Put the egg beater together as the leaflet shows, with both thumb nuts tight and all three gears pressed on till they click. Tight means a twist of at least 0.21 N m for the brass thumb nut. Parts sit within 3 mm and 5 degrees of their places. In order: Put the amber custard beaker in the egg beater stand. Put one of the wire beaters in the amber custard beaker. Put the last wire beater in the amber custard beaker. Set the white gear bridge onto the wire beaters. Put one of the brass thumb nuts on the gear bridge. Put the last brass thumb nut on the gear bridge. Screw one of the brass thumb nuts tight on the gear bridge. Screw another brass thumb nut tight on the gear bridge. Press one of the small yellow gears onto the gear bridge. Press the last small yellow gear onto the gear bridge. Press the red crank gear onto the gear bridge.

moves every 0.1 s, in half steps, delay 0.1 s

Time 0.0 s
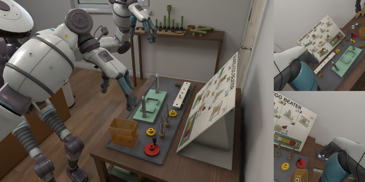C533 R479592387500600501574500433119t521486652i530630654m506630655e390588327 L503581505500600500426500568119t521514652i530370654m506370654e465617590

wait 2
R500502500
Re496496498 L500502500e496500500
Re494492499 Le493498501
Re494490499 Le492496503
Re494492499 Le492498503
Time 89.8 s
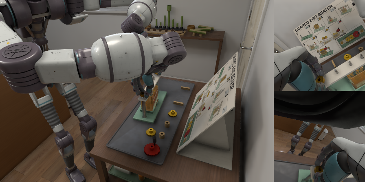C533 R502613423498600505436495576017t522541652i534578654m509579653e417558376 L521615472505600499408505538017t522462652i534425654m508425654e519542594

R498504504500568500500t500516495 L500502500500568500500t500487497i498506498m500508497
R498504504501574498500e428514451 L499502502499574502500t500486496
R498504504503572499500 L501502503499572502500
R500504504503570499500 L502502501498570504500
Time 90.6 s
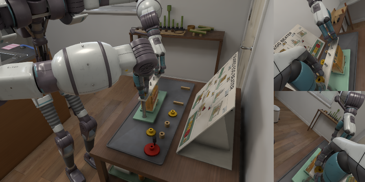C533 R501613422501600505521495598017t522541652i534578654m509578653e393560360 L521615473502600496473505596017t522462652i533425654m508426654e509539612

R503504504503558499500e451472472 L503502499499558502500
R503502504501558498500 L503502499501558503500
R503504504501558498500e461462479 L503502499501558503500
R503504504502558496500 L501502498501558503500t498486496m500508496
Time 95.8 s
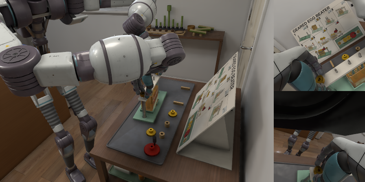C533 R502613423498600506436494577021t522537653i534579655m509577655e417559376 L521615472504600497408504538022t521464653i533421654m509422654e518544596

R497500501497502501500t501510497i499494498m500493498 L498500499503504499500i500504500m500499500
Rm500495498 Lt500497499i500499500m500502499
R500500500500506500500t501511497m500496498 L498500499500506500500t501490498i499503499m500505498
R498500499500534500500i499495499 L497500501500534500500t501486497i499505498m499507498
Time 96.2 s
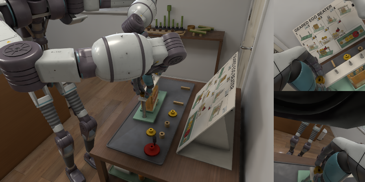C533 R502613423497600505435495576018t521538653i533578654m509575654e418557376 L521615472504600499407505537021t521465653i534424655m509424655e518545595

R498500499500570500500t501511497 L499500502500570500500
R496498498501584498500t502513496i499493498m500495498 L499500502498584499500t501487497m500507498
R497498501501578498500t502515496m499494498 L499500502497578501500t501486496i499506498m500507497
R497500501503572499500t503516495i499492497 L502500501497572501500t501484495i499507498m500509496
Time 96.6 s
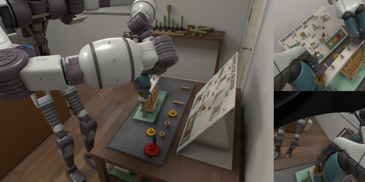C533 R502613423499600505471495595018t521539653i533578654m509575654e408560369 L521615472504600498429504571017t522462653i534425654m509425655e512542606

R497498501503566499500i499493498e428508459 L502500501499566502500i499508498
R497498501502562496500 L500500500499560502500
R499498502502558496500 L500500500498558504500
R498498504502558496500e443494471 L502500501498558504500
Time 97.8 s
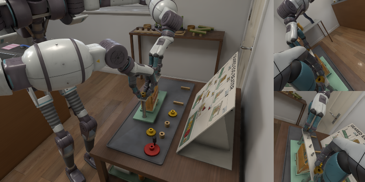C533 R502613422504600503588495548017t521538653i534577654m508574654e377553352 L522615472498600495554505584016t522462653i534425654m509425654e515541601

R499500506498568499500e508516506 L501498498503568499500
R500498504498570499500 L501498498503570499500
R502498505498578499500e537528520 L501500498503578499500e534504414
R502500505499588497500 L501500498503588499500t499484495
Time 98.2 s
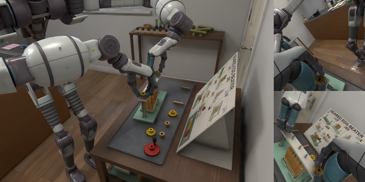C533 R501613422505600501600495501017t520539653i534578654m508575654e379556353 L522615472496600496587505548017t522462653i534425654m509425654e522544588

R505498504498596499500e579528539 L501498498503596499500e532502396
R505498504497600501500 L501500498504600497500e528490394
R505498504496580500500t502508498i499496499m500497499 L501498498504580497500t499492498i499503499m500504498
Rt500501500i500501500m500501500 L501498498505540498500t501500500i500499500m500501500
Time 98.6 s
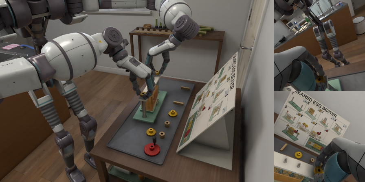C533 R501613423504600499573496432017t520538653i534577654m508575654e396564362 L521615472495600499597505476017t522462653i534425654m509425654e528543565

Rt501500500 Lt500501500m500499500
Rt501500500i500501500m500501500 L500498500t500501500
Rt501500500i500501500m500501500 Li500499500m500499500
Rt501499500i500502500m500501500 Lt499501500m500499500
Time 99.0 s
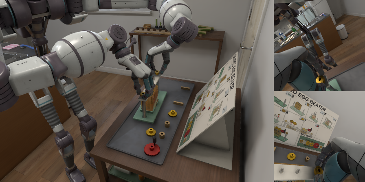C533 R501613423504600497567495426021t519536653i534579654m508576654e397564363 L521615472495600502594505466020t523464653i534423655m509424655e529543563

Rt501496500i500505500m500505500 Lt499505500i500495500m500495500
Rt502493500i500506500m500510500 Lt499508500i499490500m500489500
Rm501508500 Lt499506500i499492500m500489499
R498498499t501497500 Lt500502500i500496500m500495500
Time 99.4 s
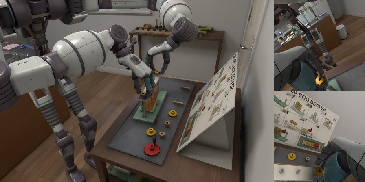C533 R502613423504600497567495426029t520533653i534583654m508582654e398564363 L521615472495600502594505467030t522469653i534418655m509418655e529543563

Lt500499500
Rt500501500 Lm500502500
hold
hold
R497500501500458500500 L502500501500458500500e493496539
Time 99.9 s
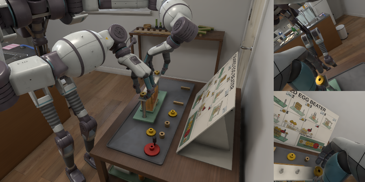C533 R501613423504600497567495426035t521530653i534585654m509586654e398564363 L521615472495600502594505467036t522470653i534414655m509414654e529543563

R497500501500416500500 L502500501500416500500
R495498497500400500500e408466447 L500498504498398499500e474496603
R494498499503402499500 L497498505497400501500
R497496496504410500500 L500498504497410501500
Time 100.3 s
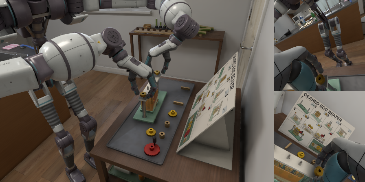C533 R501613423504600497594495465035t521530653i534585654m509586654e386559356 L522615472496600501599504513036t522470653i534414655m509414654e526543575

R499500497504422500500e460456477 L501500503497422501500e466492586
R502500496505428498500e478448485 L499500502497430501500
R503500495504434500500 L499500502496432500500
R502498496503436499500 L497500501496436500500
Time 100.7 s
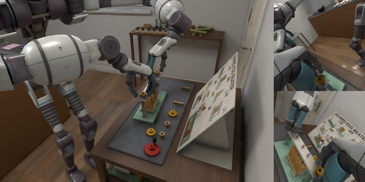C533 R501613423505600501595495530035t521530653i534585654m509586654e377548351 L522615472497600498570504571036t522470653i534414655m509414654e518541596

R501498498503438499500 L496500503497438501500
R503498499503440499500 L498500504498438499500
R504498500502440501500e522556515 L499500502498440499500
R504500502502440501500e528586524 L497502501498442499500
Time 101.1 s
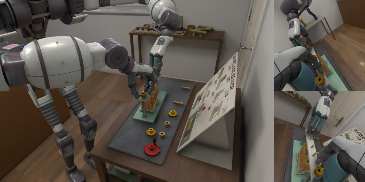C533 R501612423505600502577494564035t521530653i534585654m509586654e379549352 L522615473498600497537504593036t522470653i534414655m509414654e513540604

R502502501501442503500e536592532 L497500501498442499500
R502500501501442503500e546578539 L496498498498442499500
R502502501501442503500 L496500500498442499500
R502502501501440503500 L497500501498442499500
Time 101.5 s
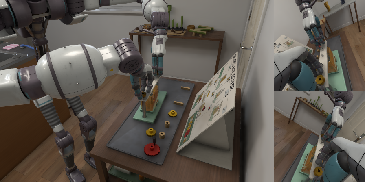C533 R501612423504600505543494590035t521530653i534585654m509586654e386566358 L522615473500600496496504600036t522470653i534414655m509414654e509539611

R502500501499440502500m500499500 L497498501499442497500i500501500
R502502501499438502500t500504500i500497500m500496500 L496500498499438497500t500496500i500505500m500504500
R503500499499432502500m500495500 L497502496499432497500i500505500m500505500
R502500501499428502500t500504500i500496500m500495500e579480544 L499500497499428497500t500496500i500506500
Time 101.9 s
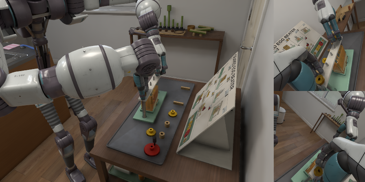C533 R501613423501600507495493600031t521532653i534584654m509584654e401568367 L521615473502600496449504586031t522468653i534417655m509416654e510541610

R504502502497420501500t500504500i500496500m500495500 L499502497501420498500t500496500i500506500m500505500
R503502504497410501500m500495500e589440551 L500500496501410498500i500506500m500505500
R501500503496428503500t500503500i500496500m500495500e571426536 L500500496501428498500t500496500i500506500m500505500e541530422
R502496501496466503500t500499500i500496500m500495500e537440515 Lt500496500i499500500m500499500
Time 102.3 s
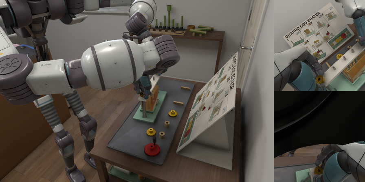C533 R501614423499600507446494584024t521535653i534580654m509578654e413563374 L521615472503600497413504549022t522464653i534423655m509421654e516544600

R497500501t500500499i500501500m500499500 L497502501t500495499i499502499m500501499
R498498499499502502500t501507498i499499499m500498498 Lt501489497i499505498m500504498
R499500497500504500500t501515496i499496498m499496497 L500500500501504498500t501484495i499509497m499508497
R501500498500504500500t502519495i499493498m499493497 Li499510497m499509497
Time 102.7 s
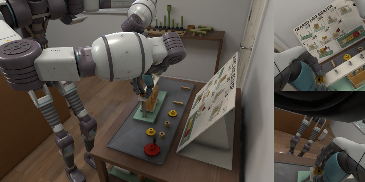C533 R501613423497600505435494575022t521535653i533579654m509576654e418555376 L521615472504600498407505536019t522462653i534424655m509422654e518546595

R498500499500528500500t502517496 L500500500500528500500t501484495
R497500501500564500500 L499500502502564501500
R496498500500582500500t502515496i499493498 L499498502500582500500
R496500500500580500500 L499500502497580501500
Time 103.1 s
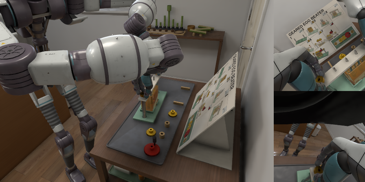C533 R502613423498600505453495588018t521539653i533578654m508575654e412557372 L521616472504600498417504556016t522462653i534427654m508424654e515544601

R497500501501572498500 L501500503497574501500
R497500501504568497500e428506457 L501500503497568501500
R497500501504564497500 L502500501497562501500
R496500503503560499500 L502498501499558502500
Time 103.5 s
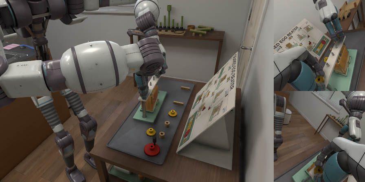C533 R502613423500600505506495600018t521538653i533578654m508575654e397560362 L521616473503600497459504591016t522462653i534426654m508424654e509541611

R496500503503558499500 L502500501499558502500
R498500504501558498500e445486472 L503500499499558502500
R498500504501558498500 L503498499499560502500e516498476
R498500504501560498500 L503500499499560502500
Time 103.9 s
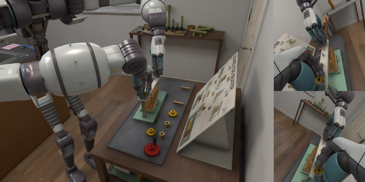C533 R502613422502600504547495588018t521538653i533578654m508575654e386558356 L521616473501600495500505600016t522462653i534426654m508424654e509541611

R498500504502560496500 L503500499499560502500
R498500504502560496500e468466483 L503498499501560503500
R498500504501560498500e482456487 L501498498502560501500
R498500504500560500500 L501498498502560501500
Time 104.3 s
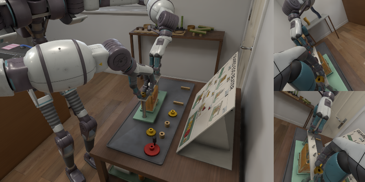C533 R501613422504600503580495560018t521538653i533578654m508575654e379552352 L522616473499600495542505591016t522462653i534426654m508424654e513542604

R498500504500560500500 L501498498502562501500e532508438
R498500504501564498500 L502498496502566501500
R498500504499566497500 L502498496502568501500
R500500504498572499500e529528514 L501500498502572501500e532506422
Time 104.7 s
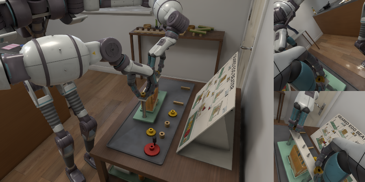C533 R501613423505600502598495519018t521538653i533578654m508575654e377550351 L522616473497600496577505563016t522462653i534426654m508424654e519544593

R502500505498582499500 L501500498502582501500
R503500504498592499500e569528533 L500498496503590499500
R503500504497596501500 L500500496503596499500t500484495i498509497e530498395
R503500504496592500500t502512497i499494499m500495498 L500498496503594499500t500487497i498507498m500506498e525486401
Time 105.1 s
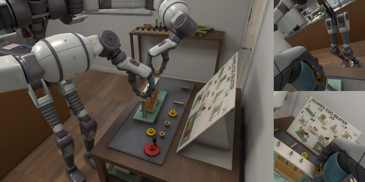C533 R501613423505600500592495462018t521539653i533578654m508575654e386556356 L522616472495600498599505511016t522462653i534426654m508424654e525546576

R501498503496562500500t501505499i500498499m500498499 L499498497503562499500t500495499i499503499m500502499
Rt500501500i500501500m500501500 Lt500501500i500499500m500499500
Rt500500499
Ri500501500m500501500 Lt500501500m500499500
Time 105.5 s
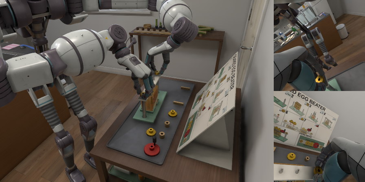C533 R501613423504600498567496425020t521537653i534578654m508576654e398560362 L521616472495600501594505467018t522463653i534425655m508423654e529544564

R502500501t500499500i500501500m500501500 Li500499500
Rt500498500i500503500m500503500 Lt500502500i500497500m500497500
Rt501494500i500506500m500508499 Lt499506500i500491500m500493500
Rt501494500m500508500 Lt499508500i499490500
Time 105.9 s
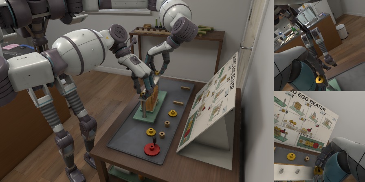C533 R501613423504600497567495426023t520535653i534580654m508578654e398560363 L521615472495600501594505467022t522464653i535423655m508422654e529544563

Lt499505500i499493500m501495500
Rt500499501i500501501 Lt500501500
R500500500500486500500 L500500500500488500500
R498500499500448500500 L502500501500450500500
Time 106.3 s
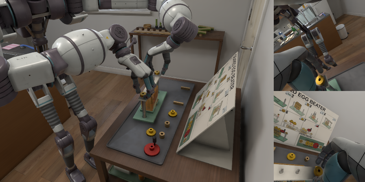C533 R501613423504600497567495426036t521530653i534585654m509586654e398560363 L521615472495600501594505467036t521471653i534414655m509415654e529544563

R496500500500414500500e418474453 L501500503500414500500e482498580
R494498499503402499500 L500498504500400500500
R496496498503404499500e421466461 L498496504497404501500
R497498496503414499500 L500498504497414501500
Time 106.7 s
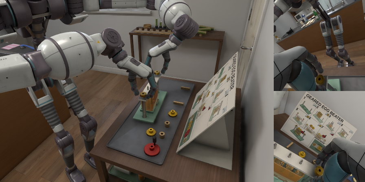C533 R501613423504600498595495468035t521530654i534585655m508586654e386555355 L522616472496600501598504517036t521470653i534414655m509414654e526544577

R502498496503424499500e464450478 L501500503497426501500
R502500496504430500500 L501502503497432501500e468488578
R503498495504436500500 L499500502496434500500
R502498496504440500500 L499498502496438500500
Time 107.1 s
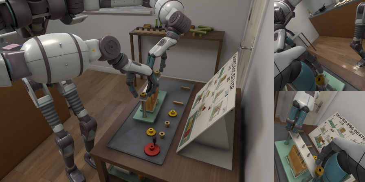C533 R501613423505600500597496525035t521530654i534585655m508586654e378546351 L522616473497600498574504568036t521470653i534414655m509414654e519543593

R501496498503440499500 L497498501498440499500
R503498499503440499500 L497500501498440499500
R504500500503440499500e519560516 L497500501498440499500
R504498500502440501500e526588524 L497500501498440499500
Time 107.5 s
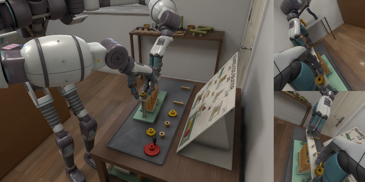C533 R501613423505600502577495564035t521530654i534585655m508586654e380546352 L522615473498600497537504593036t521470653i534414655m509414654e513541605

R502500501502440501500e536596532 L497500501498440499500
R502502501502440501500e545584537 L497500501498442499500
R503500499499440502500 L498498499498442499500
R503500499499440502500 L498500499499442497500
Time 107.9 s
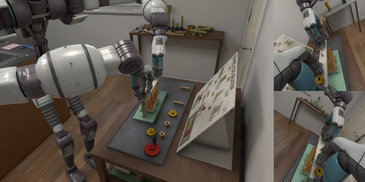C533 R501613423504600505543493590035t521530654i534585655m508586654e386564357 L522615473500600496495504600036t521470653i534414655m509414654e509540611

R504498502499440502500t500503500i500498500m501499500 L498500499499442497500t500499500i500502500m500501500
R502500501499438502500t500506500i500494500m501496500 L496500498499438497500t500495500i500505500m500505500
R502500501499432502500t500506500 L496500498499432497500i500505500
R502500501499426502500t500505500i500494500m500495500e578482546 L499500497499428497500t500496500i500505500m500505500
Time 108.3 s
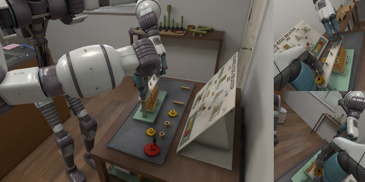C533 R501613423502600506500494600031t521533654i534583655m509585654e398566364 L521616473501600496453504588033t521469653i534416655m509416654e509541611

R504502502497416501500t500505500i500494500m500495500 L499500497501416498500t500496500i500505500m500505500e538528438
R504500502496408503500t500500499i500494499m500495500e591448556 L502500496501408498500i500505500m500505500
R503500504496434503500i500494499m500495500e567448541 L500502496502434496500t500496500i500506500m500505500
Rt500504499i500498500m499500500 L499500497502472496500t500499500i500501500m500501500
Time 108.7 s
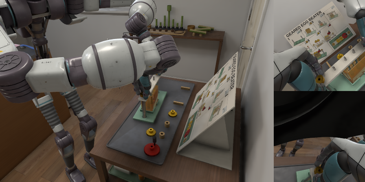C533 R501614423499600506444494583020t522537654i534576655m509579654e414561374 L521616473503600497412504547022t522464653i534422655m509421655e516546600

Rt500512498i499495499m499498499 Lt501492498i499503499m500503498
R498500499499502502500t501518495i498492497m499495497 L497500501503502499500t502485496i499505498m499505497
R500500500t502521494i498490496m500493497 L500500500503504499500t502483495i499508497m499508496
R501500503500506500500 L500498500500508500500t501486496i499507497
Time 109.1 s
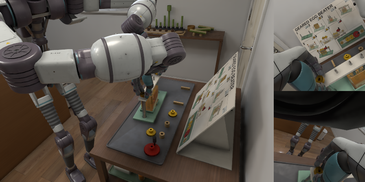C533 R501613423498600505435495576019t521537653i534575655m509577654e417558376 L521616472504600498407505536019t522462653i533424655m509422655e518547595

R499498502500534500500 L500498500500536500500t501489497i499506498m500506498
R497498501500570500500 L499498502500570500500t501487497m500507498
R496498503501584498500 L501498503498582499500t501488497m500506498
R496498503501578498500 L501498503497578501500t501486496i499507498m500507497
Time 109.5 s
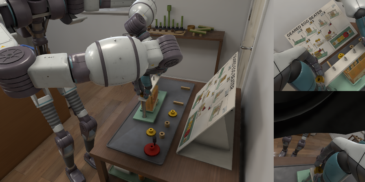C533 R502613423498600505457495590018t521538653i534575655m509577654e411560372 L521616472504600499420504559018t522462653i534425654m509423654e514545602

R499498502503572499500 L502500501497574501500t501485496i499508498m500508497
R499498502503568499500e428510459 L502500501497568501500t501484496m500509497
R499498502504562497500 L502498501497562501500t501484495
R499498502502558496500 L502498501499560502500
